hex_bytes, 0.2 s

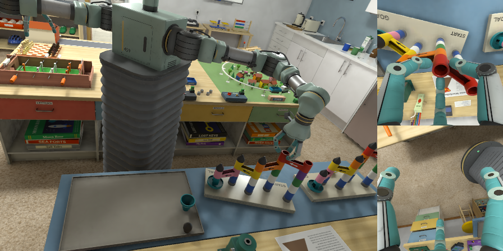R -709 409 1275, 0 100 0, 86 0 -51, 142, tips 0 -82 147, 71 41 147, -71 41 147. L 481 540 722, 0 100 2, 80 -1 61, 36, tips 0 27 145, 22 -12 144, -22 -12 145. Base. Camera 777, 10 55 83, 98 -17 0

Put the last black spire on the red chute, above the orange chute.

80080080080080080000080080080080080080080080080081270E6EE80C817839B368008138008137FC7FF7EA7EF801800800800
